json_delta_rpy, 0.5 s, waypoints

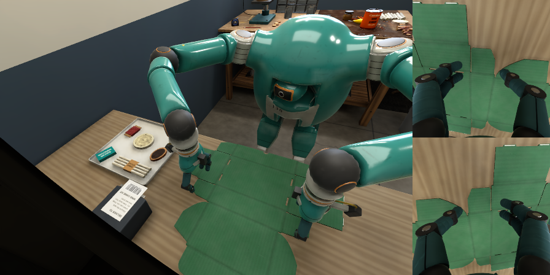R 569 -187 67, -12 1 -99, -99 -1 12, 68, tips 0 -43 145, 12 42 147, -12 42 147. L 568 118 63, -13 -1 -99, 99 1 -13, 67, tips 0 43 146, 12 -42 147, -12 -42 147. Base. Camera 869 46 576, -63 -39 -67, -46 88 -8

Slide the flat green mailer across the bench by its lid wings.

{"right": {"position": {"x": 2.4, "y": -1.3, "z": -16.0}, "rotation": {"roll": 0.0, "pitch": -0.1, "yaw": 0.0}, "grip": 0.61, "thumb": {"thumb_x": 0.0, "thumb_y": -4.5, "thumb_z": 0.3}, "index": {"index_x": 0.0, "index_y": 4.4, "index_z": 0.2}, "middle": {"middle_x": 0.0, "middle_y": 4.4, "middle_z": 0.2}}, "left": {"position": {"x": 3.4, "y": 4.8, "z": -18.2}, "rotation": {"roll": 0.1, "pitch": -0.3, "yaw": 1.1}, "grip": 0.60, "thumb": {"thumb_x": 0.0, "thumb_y": 3.9, "thumb_z": 0.0}, "index": {"index_x": 0.0, "index_y": -4.7, "index_z": -0.1}, "middle": {"middle_x": 0.0, "middle_y": -4.7, "middle_z": -0.1}}}
